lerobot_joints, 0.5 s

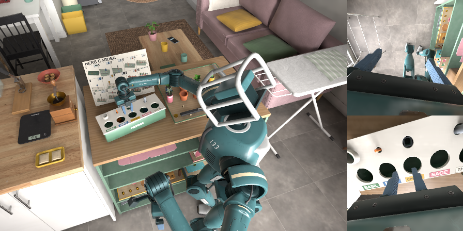R joints 69 55 -61 77 -104 99 81, 521 -403 139, 0 -1 -100, -90 -44 0, 34. L joints 113 64 -87 124 -68 103 -117, 340 250 295, 0 0 -100, 0 -100 0, 110. Torso joints 391. Base. Camera 300 579 1174, -3 -66 -75, -100 7 -2
{"right_j1.pos": 69.3, "right_j2.pos": 55.4, "right_j3.pos": -61.2, "right_j4.pos": 77.0, "right_j5.pos": -104.4, "right_j6.pos": 98.5, "right_j7.pos": 81.3, "right_grip.pos": 31, "left_j1.pos": 113.0, "left_j2.pos": 64.2, "left_j3.pos": -87.4, "left_j4.pos": 124.2, "left_j5.pos": -68.2, "left_j6.pos": 103.3, "left_j7.pos": -117.2, "left_grip.pos": 100, "t1.pos": 391.4, "forward.pos": 0.0, "left.pos": 0.0, "turn_left.pos": 0.0}

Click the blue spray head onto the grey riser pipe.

{"right_j1.pos": 59.3, "right_j2.pos": 80.5, "right_j3.pos": -57.9, "right_j4.pos": 102.0, "right_j5.pos": -94.7, "right_j6.pos": 93.0, "right_j7.pos": 82.9, "right_grip.pos": 40, "left_j1.pos": 113.0, "left_j2.pos": 64.3, "left_j3.pos": -87.4, "left_j4.pos": 124.2, "left_j5.pos": -68.2, "left_j6.pos": 103.3, "left_j7.pos": -117.2, "left_grip.pos": 100, "t1.pos": 391.3, "forward.pos": 0.1, "left.pos": 0.0, "turn_left.pos": 0.0}
